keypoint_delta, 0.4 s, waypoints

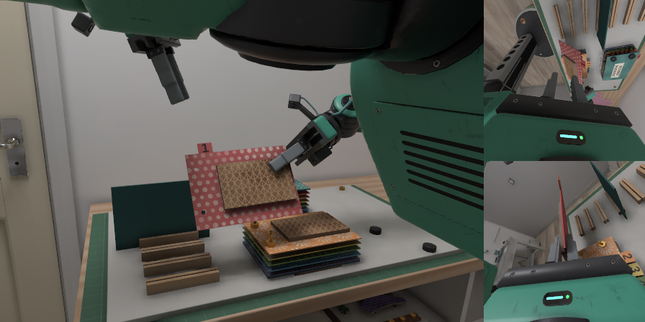R 63 175 615, -75 39 -54, -25 58 78, 11. L -99 42 553, 37 93 -2, 6 0 100, 28. Base. Camera 1211, 1 26 97, 100 -2 0

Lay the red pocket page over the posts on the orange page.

R559543546506466481516476458 L574592522490503503495503503 B500500500
